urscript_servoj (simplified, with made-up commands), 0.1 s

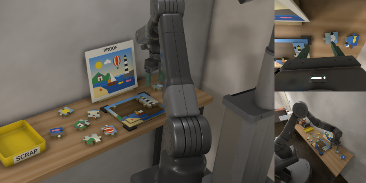R joints 19 53 65 0 62 -34, 614 -260 57, -1 1 -100, 25 -97 -1, 75. Torso joints 418. Base. Camera -574 586 822, 73 -47 -49, -51 -86 5
servoj([0.3342, 0.9311, 1.1304, 0.0058, 1.0886, -0.5937])
rq_move(81)
set_torso([0.418])
set_base([0.000, 0.000, 0.0000])

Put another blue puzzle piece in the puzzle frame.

servoj([0.3660, 0.9903, 1.0443, 0.0013, 1.1069, -0.6531])
set_base([0.000, 0.000, 0.0001])
